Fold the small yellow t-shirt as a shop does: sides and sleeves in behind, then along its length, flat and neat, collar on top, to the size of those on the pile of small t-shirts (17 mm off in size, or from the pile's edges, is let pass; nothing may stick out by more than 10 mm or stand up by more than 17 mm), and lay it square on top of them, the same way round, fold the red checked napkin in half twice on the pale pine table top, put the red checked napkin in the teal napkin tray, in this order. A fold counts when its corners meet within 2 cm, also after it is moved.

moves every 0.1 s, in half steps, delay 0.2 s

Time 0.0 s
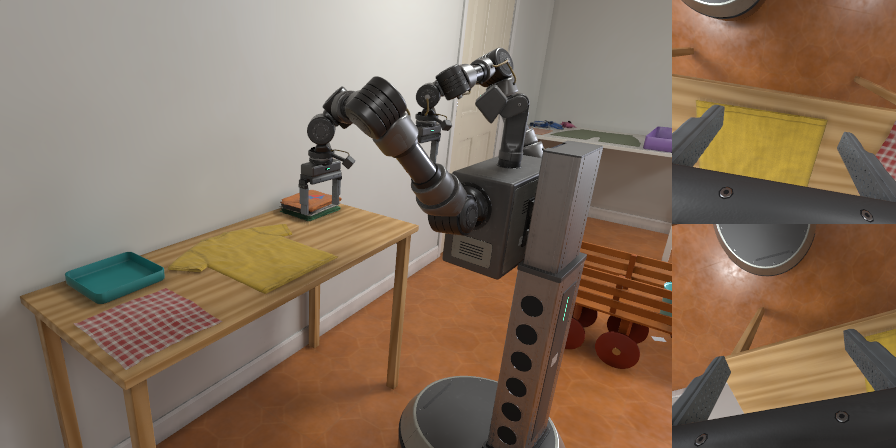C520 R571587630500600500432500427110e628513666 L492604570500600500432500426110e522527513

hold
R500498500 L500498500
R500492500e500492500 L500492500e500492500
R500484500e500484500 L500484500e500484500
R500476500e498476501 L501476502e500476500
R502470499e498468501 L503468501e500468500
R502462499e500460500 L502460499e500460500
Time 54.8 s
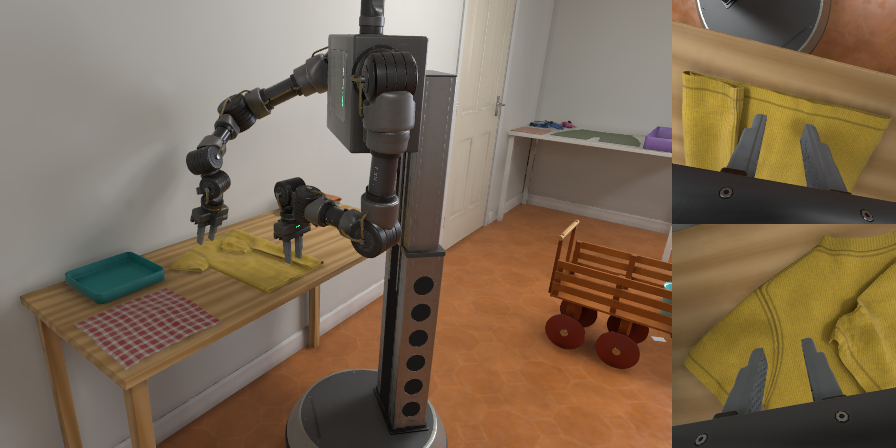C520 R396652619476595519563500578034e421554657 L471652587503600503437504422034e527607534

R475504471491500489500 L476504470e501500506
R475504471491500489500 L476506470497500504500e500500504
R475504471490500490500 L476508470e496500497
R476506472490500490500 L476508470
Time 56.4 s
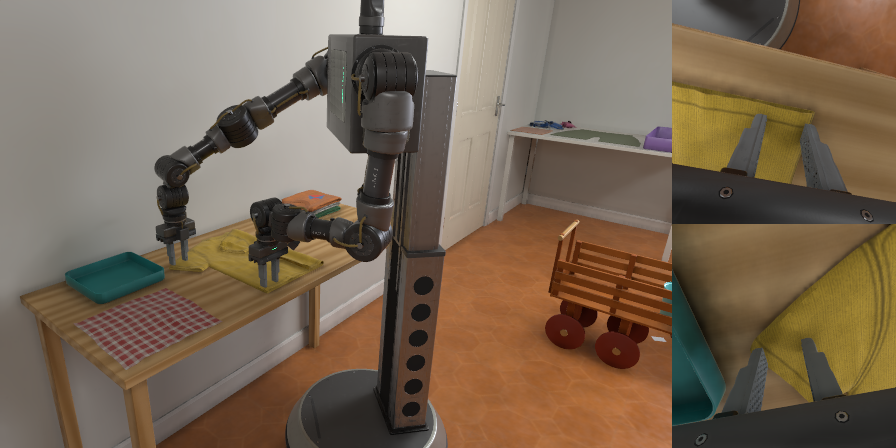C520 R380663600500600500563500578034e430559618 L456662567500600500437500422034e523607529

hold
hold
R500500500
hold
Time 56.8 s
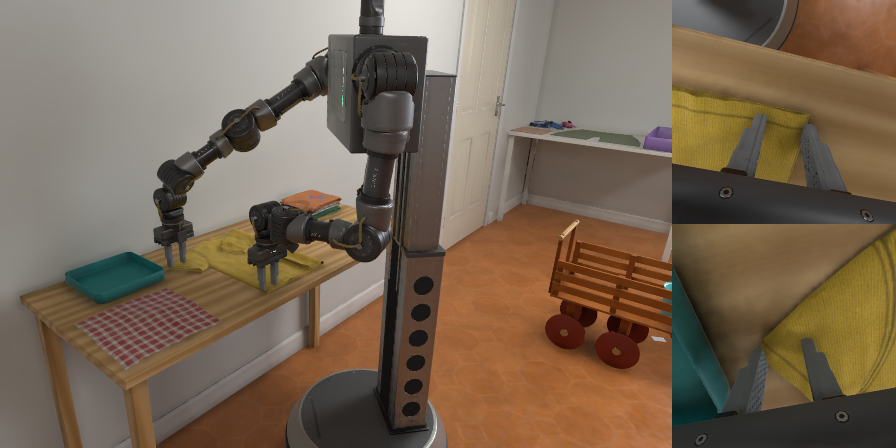C520 R379663599500600500563500578034e431560617 L455664567500600500437500422034e522607529

hold
R500502500 L500502500
R500504500 L500504500
R500506500 L500504500
R500506500 L500504500
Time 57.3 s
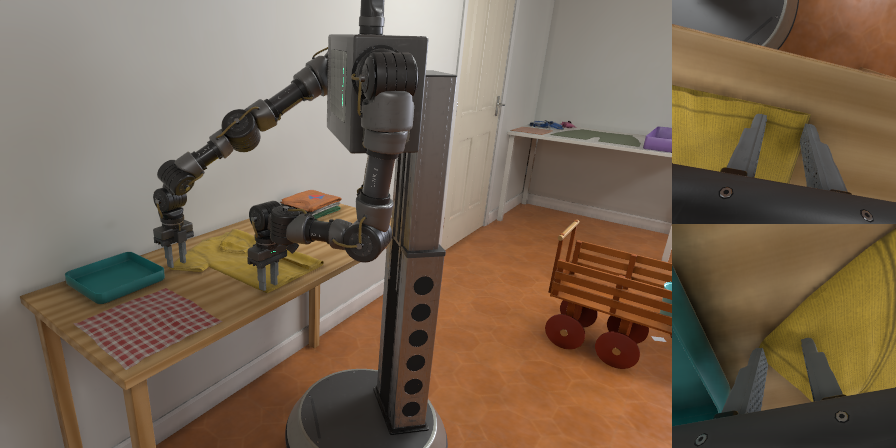C520 R379664599500600500563500578034e431561617 L455664567500600500437500422034e522607529

R500506500 L500506500500500500497
R500506500 L502506499
R500506500 L502506499
R501506502 L500506500
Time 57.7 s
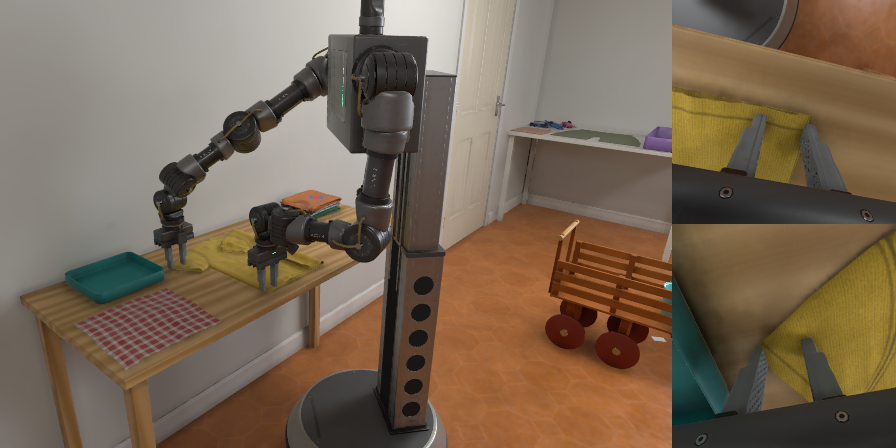C520 R379665599500600500563500578034e432562616 L455665567500600500437500422032e522607528

R501508502 L500506500
hold
R500506500
hold
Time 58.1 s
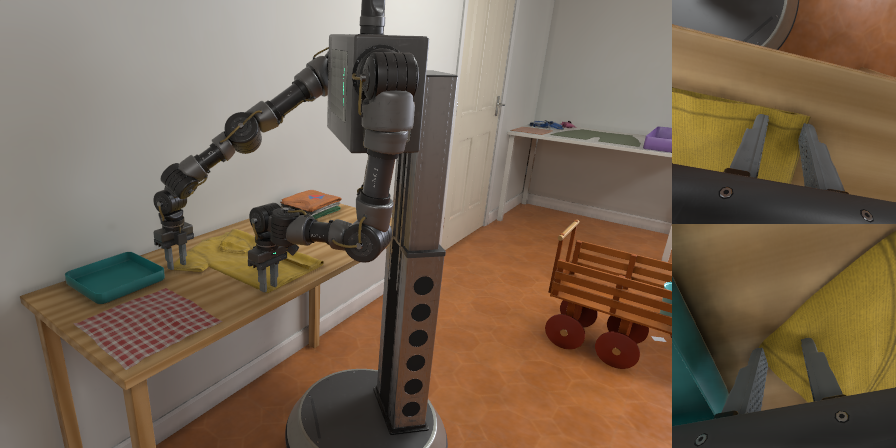C520 R379665599500600500563500578034e433562617 L455665567500600500437500422031e522607528

hold
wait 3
R501506502500500500494 L500506500500500500495
R502506503 L501504502
R503506505500500500490 L504506503500500500494
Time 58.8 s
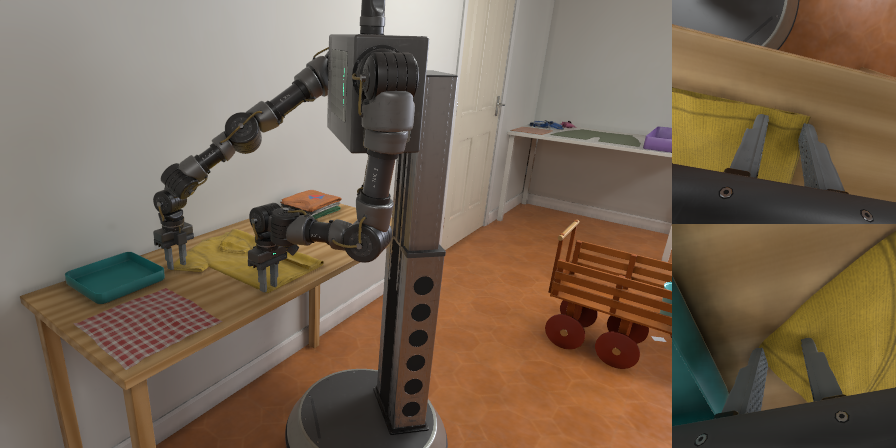C520 R379665599500600500563500578034e433562617 L455665567500600500437500422028e522607528

R504506507
R506506506500500500495 L503504501498500501497
R506506506 L504504503
R506506506500500500495 L502506503500500500496
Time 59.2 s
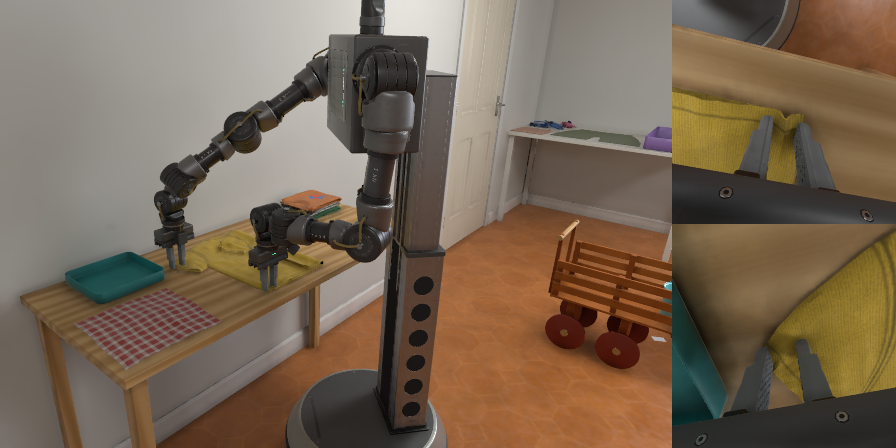C520 R380665600500600500563500578020e432562617 L456665567500600500437500422019e522607528

R507506508 L503506505
R507506508502498499496 L505506504500500500496
R507506508 L505504504
R506506506499500498496 L504506503499500498496
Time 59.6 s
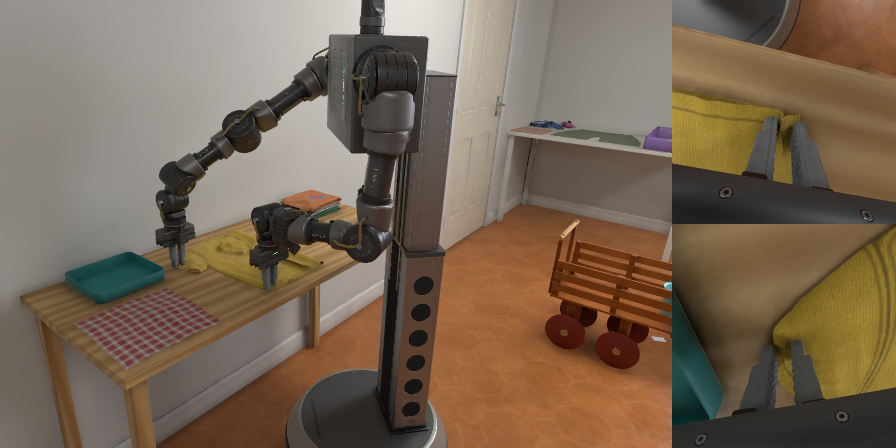C520 R380665601499600500563500578011e431561618 L457665568500600500437500422011e522607528

R507506508 L505506504
R507506508 L505506504
R506504506502500499495 L503506505500500500495
hold
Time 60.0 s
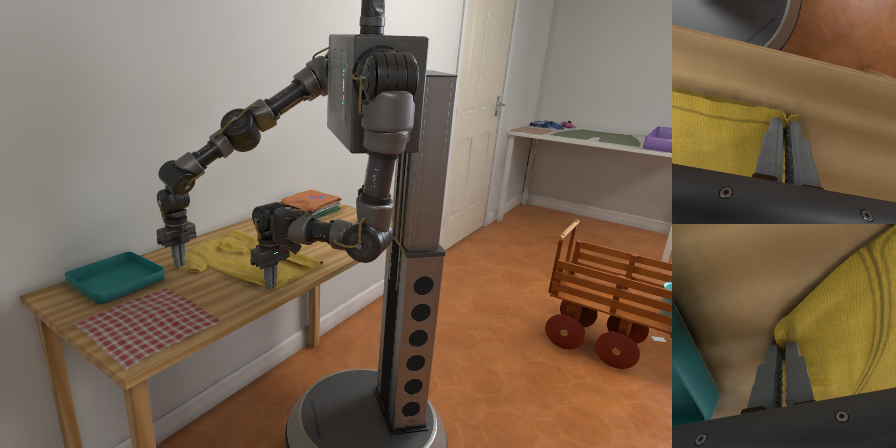C520 R381665601500600499563501578006e430560620 L457665569500600500437500422005e522607528

R504506503
L502504499
hold
L500506500
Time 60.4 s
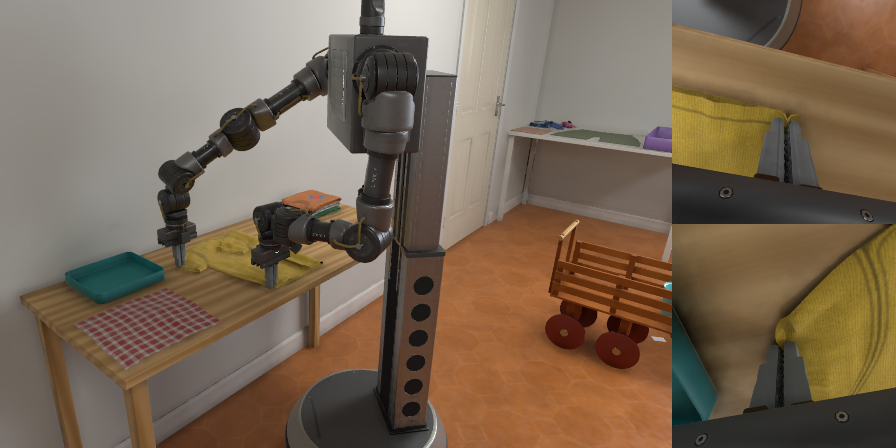C520 R381665602500600500563500578003e430560620 L457665569500600500437500422003e522607528

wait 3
R502502503 L500504500
R503496505 L500502500
R503488505503500501500 L500500500498500501500
R502478503502500503500 L501498502
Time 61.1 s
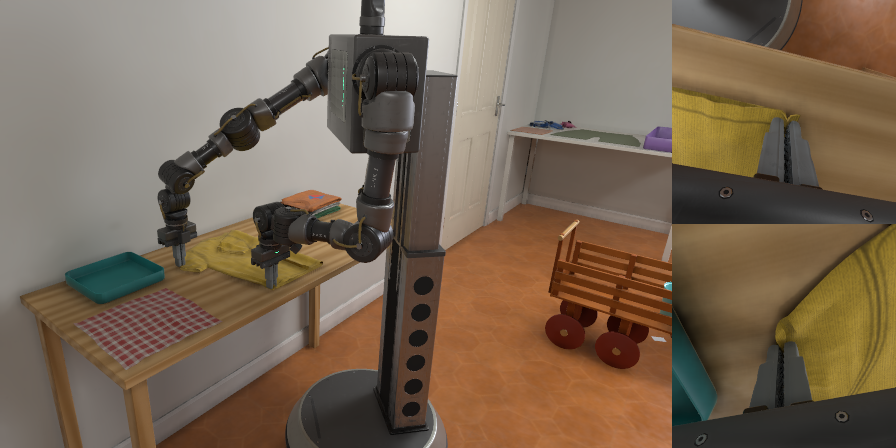C520 R381665602500600500563500578003e429560622 L457665569500600500437500422003e522608528

R505472504502500503500 L503494501
R504466507502500503500 L503490501498500501500
R509464511504498503500 L504488503
R510460515505500504500 L504488503498500501500
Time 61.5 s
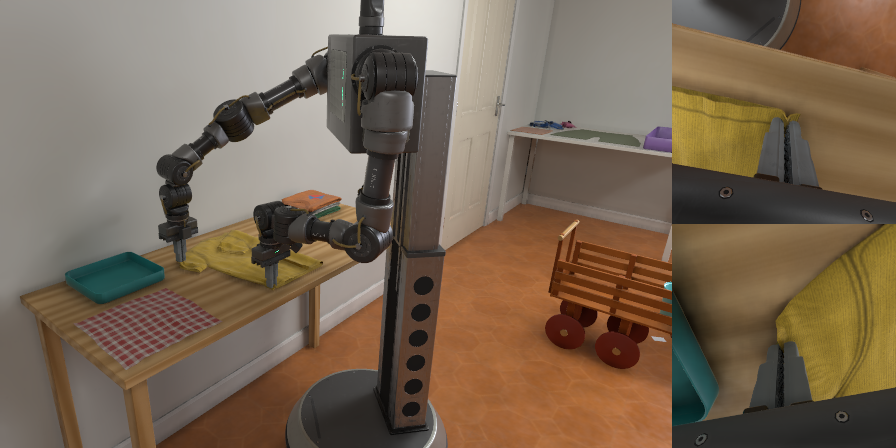C520 R382660603498600502563500578003e422554632 L458664570499600499437499422003e522608528

R515462519503500505500 L505490504498498501500
R516464521502500503500 L504490507
R520468523504500503500 L505490509498500501500
R521470525504500503500 L507488508498500501500
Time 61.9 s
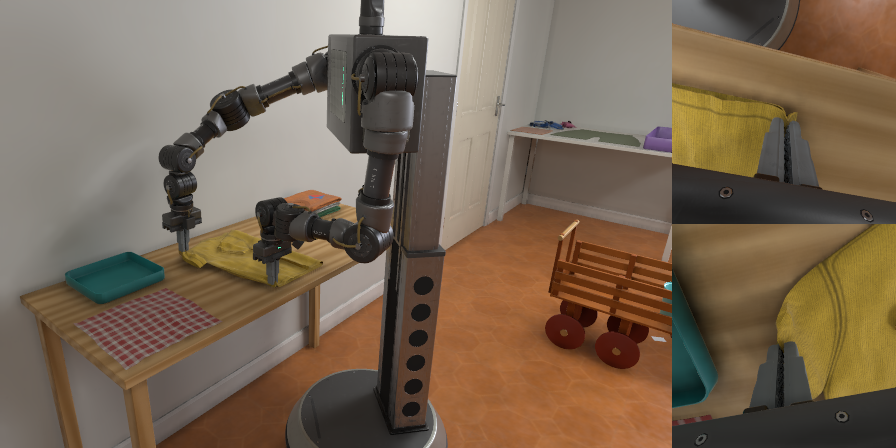C520 R385652607494600504562500578003e418548644 L458662570499600498438497422003e522608527

R523474529505500504500 L508490507497500502500
R525474532505500504500 L508492510
R526478534505500504500 L508494510498500501500
R527480536502500503500 L509494511498500501500
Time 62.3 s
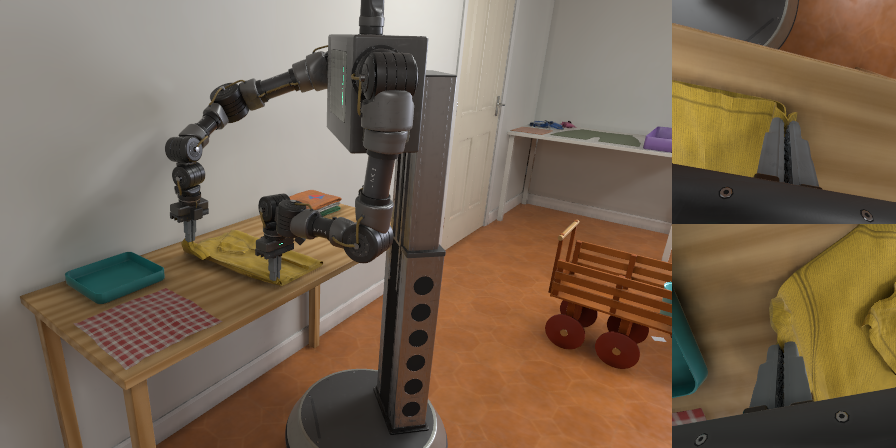C520 R389646612491599507562500578003e416544653 L460660572497600496438495422003e522608527

R529484536502500503500 L509494511
R529486536505500504500 L509494511499500503500
R529490536505500504500 L509496511499500503500
R530494538505500504500 L509498509
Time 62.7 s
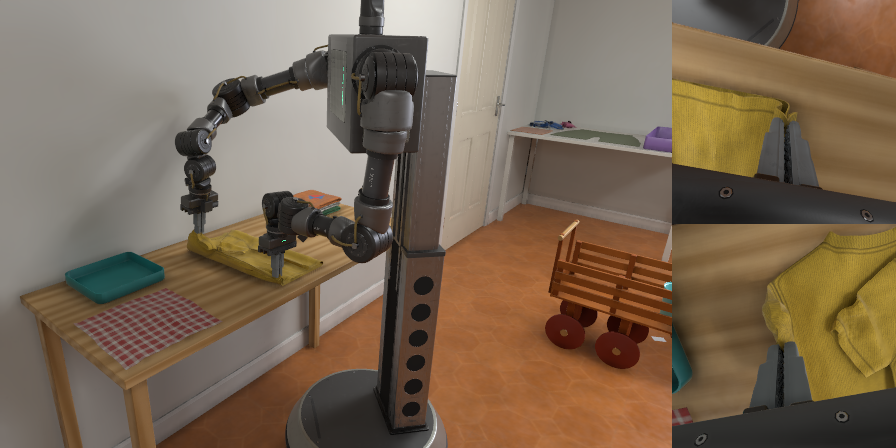C520 R395643619488599509562500578003e416542663 L461658574496600495438494422003e522608527

R530498538 L509498509498500501500
R531500540504500503500 L510498510
R531504540505500504500 L509500511497500502500
R530508538505500504500 L509500511
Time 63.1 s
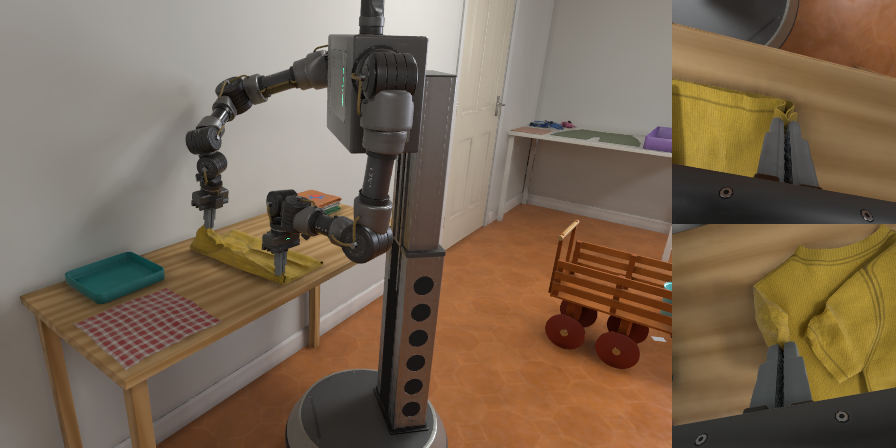C520 R401642627485598512562500578003e418541670 L463658576495600494438493422003e521607526

R529512536505500504500 L508502510
R527514533503500505500 L509502509498500501500
R526516531503500505500 L508504510
R525518532503500505500 L507504508498500501500
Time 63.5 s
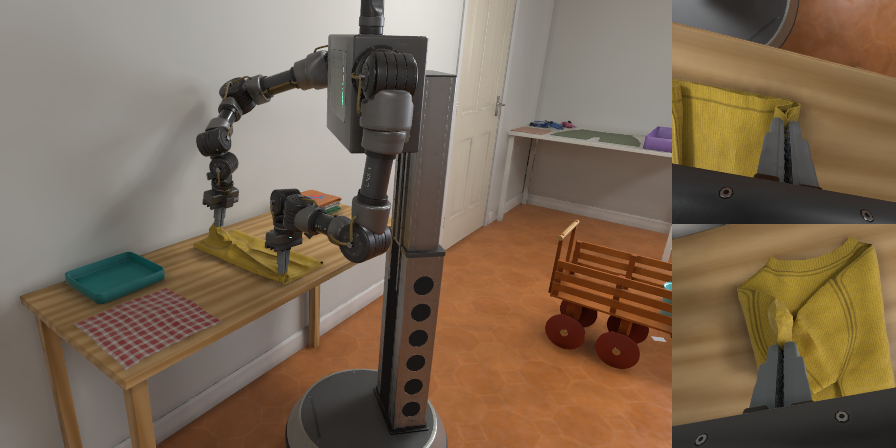C520 R407644635482597515562500578003e420543676 L465658579494600493438491422003e520607526

R522522531505500504500 L507506508498500501500
R522526527505500504500 L507506508
R516524521 L506506506498500501500
R514524517502500503500 L503504505
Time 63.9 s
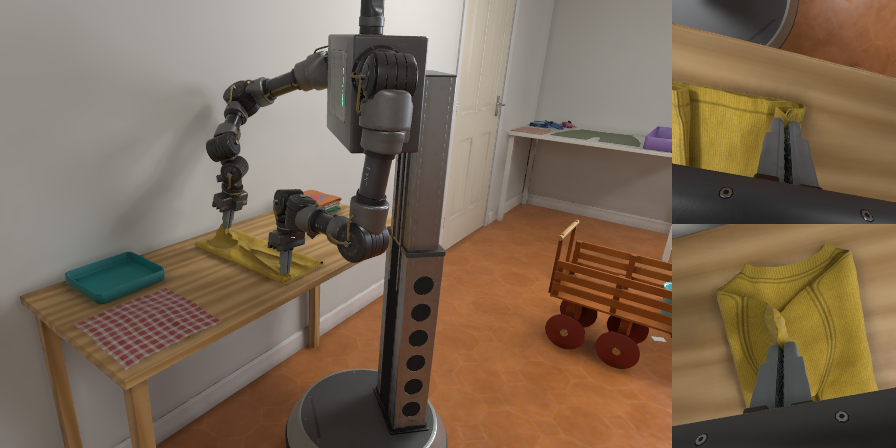C520 R412648641479596517563500578003e422546679 L466659580494599491438489422003e519607525

R510522515502500503500 L502504503499500503500
R509518511502500503500 L504504503
R506514506 L503504501498500501500
R504510503501500502500 L501504502
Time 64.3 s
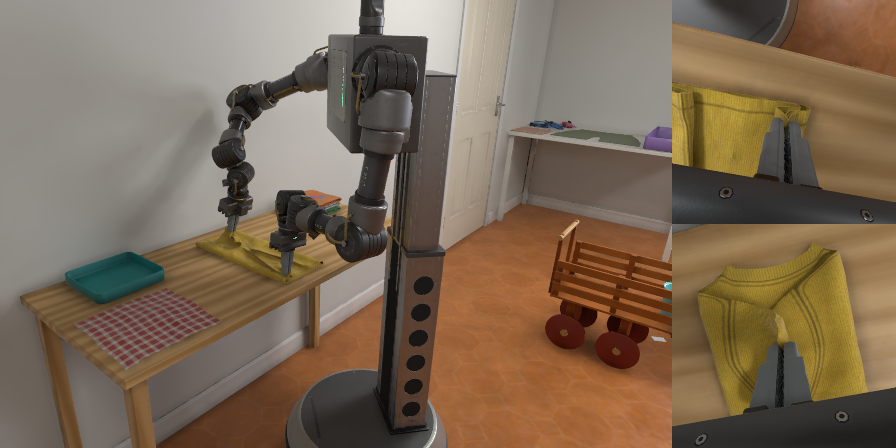C520 R414653644477595519563500578003e424550681 L467660581492599491438488423003e517607524

R501506502 L501502502
hold
hold
hold
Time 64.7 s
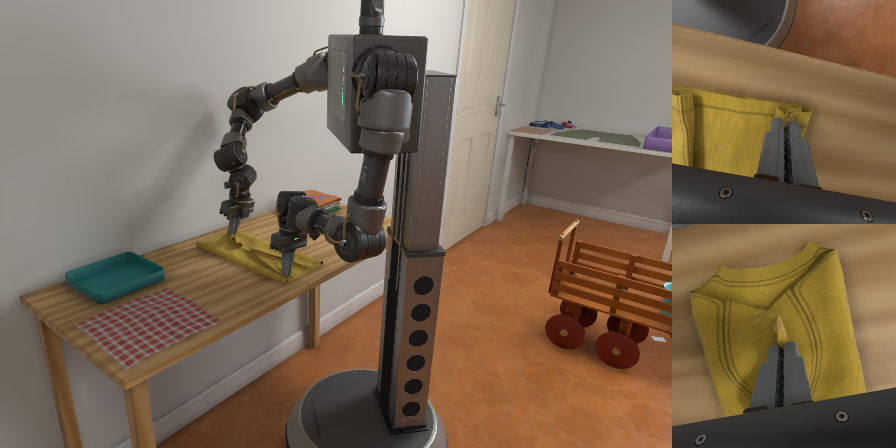C520 R414654645476595519563500578003e424551681 L467661581492599490438487423003e517607525

R503502501503500501500
R504506503 L501500502
R505510504501500502500 L502500503
R506514506502500503500 L504500503498500501500
R507516508 L504502503
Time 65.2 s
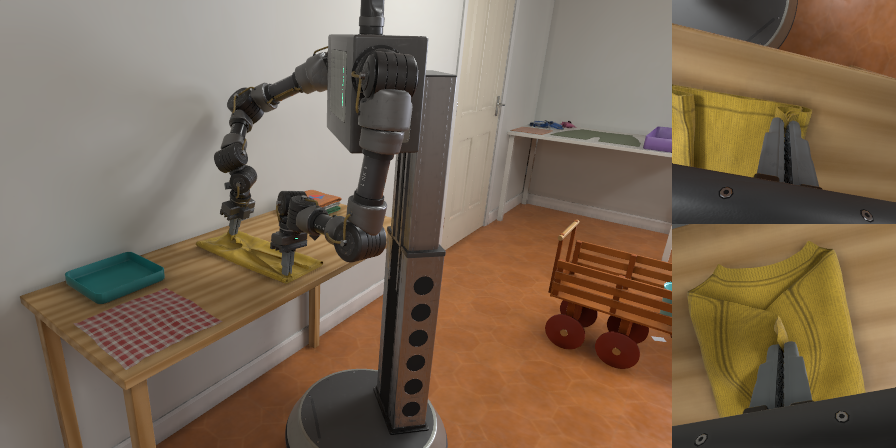C520 R415655645476595520563500578003e425552680 L467661582492599490438488423003e517607525

R506514506502500503500 L504502503
R503510505
R505508504501500502510 L502500503501500502510
R506506506503500501500 L503500505
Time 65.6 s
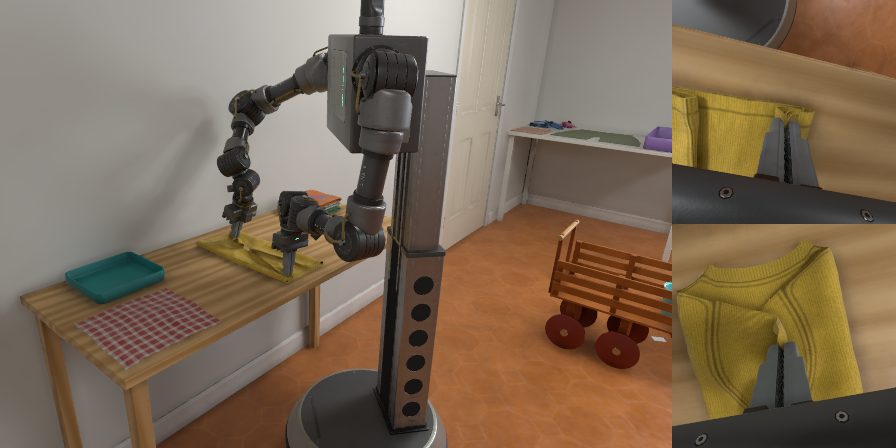C520 R416658646473594521563500578003e426554680 L468661582492599489438487423003e516607525

R507504508504500503520 L506500506498500501518
R507500508 L507500508
R508500507501500502515 L508500510500500500510
R508500510e498494505 L508500510
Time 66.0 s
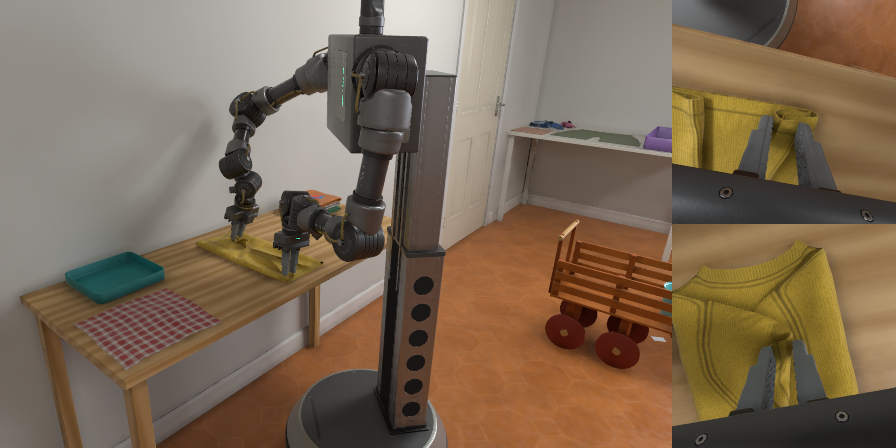C520 R417659648472593523563499578023e426555680 L469661583491599489438486423023e516607525

R508500510 L509500509
R506498510 L508500510
R508500510 L508500510
R507500508 L508500510
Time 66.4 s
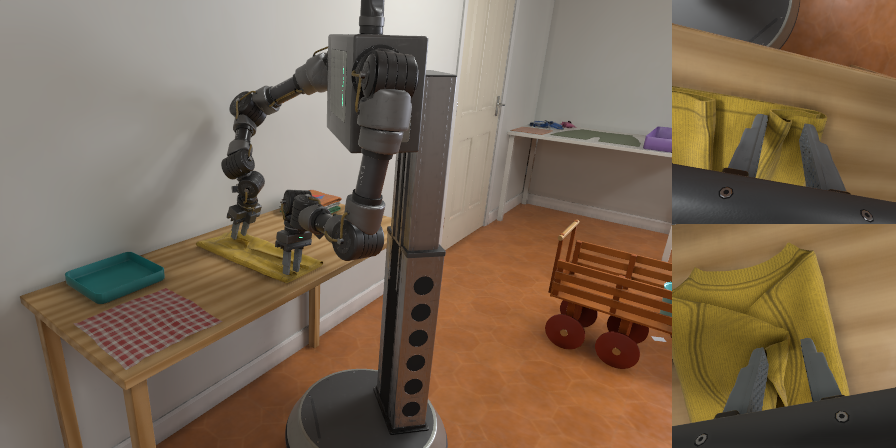C520 R419659650472593523563500578033e426554681 L470661585491599489438486423033e516607525

R507502505 L509500509
R508502507501500502500 L510500510
R509502511 L512502514
R510502515502500503500 L514502517
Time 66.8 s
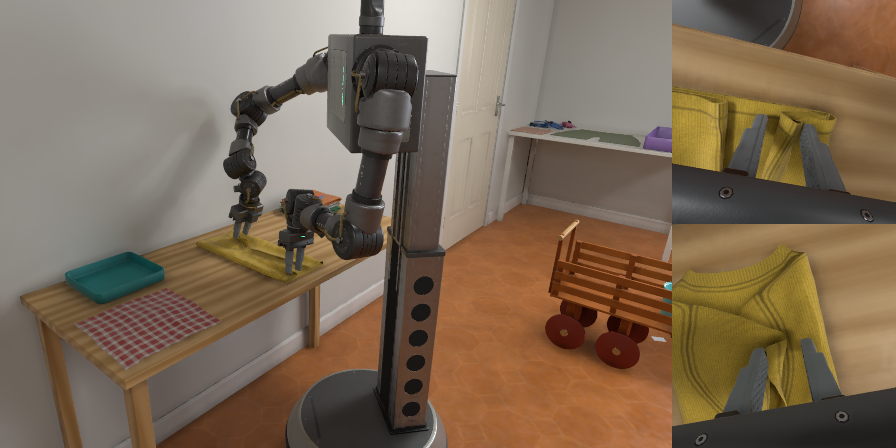C520 R420659651472593523563500578033e427555683 L472661587491599489438486423033e516607526

R514500517 L516500521
R517500518502500503500 L517498523
R515500519504500503500 L517498523502500499500
R515500519504500503500 L515496519503500498500
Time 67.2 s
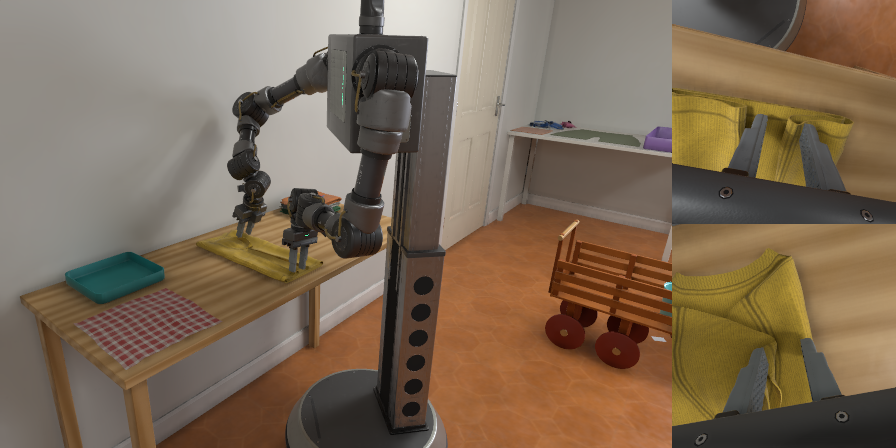C520 R423659654470592524563500578033e428555685 L475661592491599489438486423033e515607528

R515498519 L517494518504500495500
R516496521502500503500 L512490514504500495500
R516494521 L509488511504500495500
R514492517 L504486507507500496500
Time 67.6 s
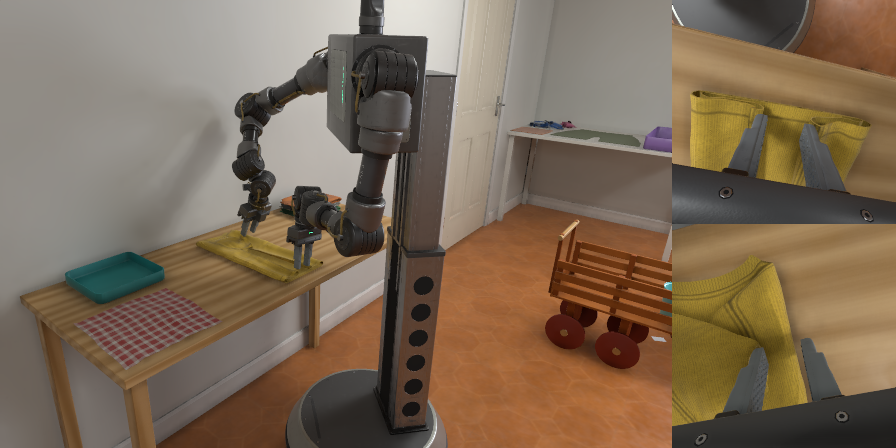C520 R426659658468591526563500578033e430556687 L478660595494599492438489422033e517607531

R510488510 L506486506507500496500
R507482508501500502500 L504484503506500494500
R505476504 L504482503506500494500
R505474504 L501484502504500495500
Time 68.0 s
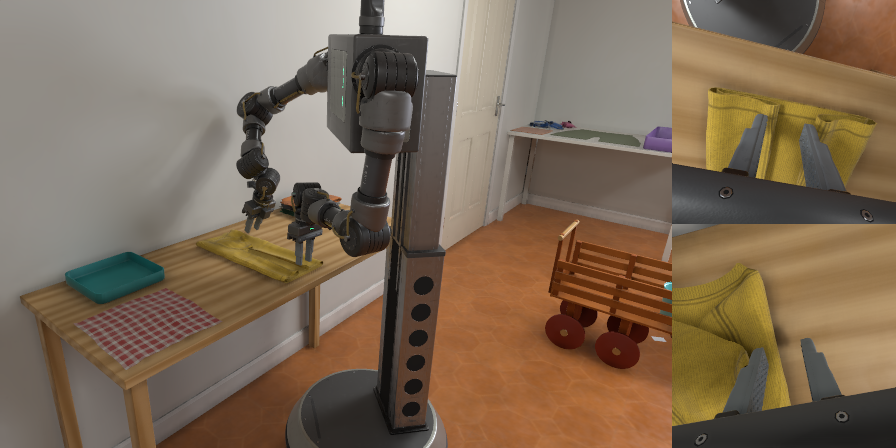C520 R428656661467591526563500578033e430555690 L479657597497600496438495422033e521607533

R504476503 L501486502505500497500
R503480501 L501488502503500498500
R502486499 L502490499
R499492498 L500494500
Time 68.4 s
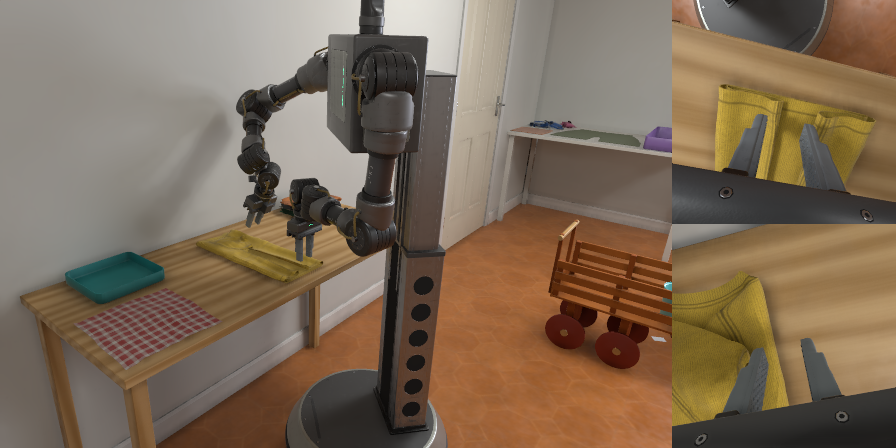C520 R429652662467591526563500578033e430553690 L480654597500600500438500422033e525607534

L500498500
hold
hold
R498496497499502498500
R494492490498506497500
